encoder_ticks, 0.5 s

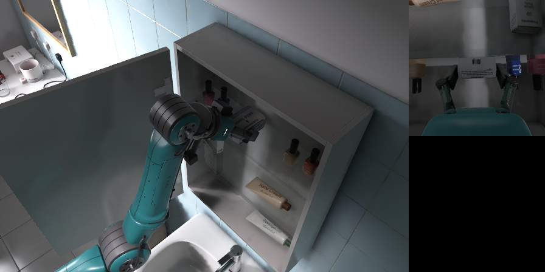R joints 15 101 61 12 -110 -5, 1061 -151 1598, 79 -1 -61, 1 100 0, 76. Camera 607 -542 2203, 45 51 -73, 74 -67 -1
2214,3192,2745,2183,796,1994,76

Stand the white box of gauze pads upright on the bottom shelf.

2230,3129,2907,2216,783,2019,76
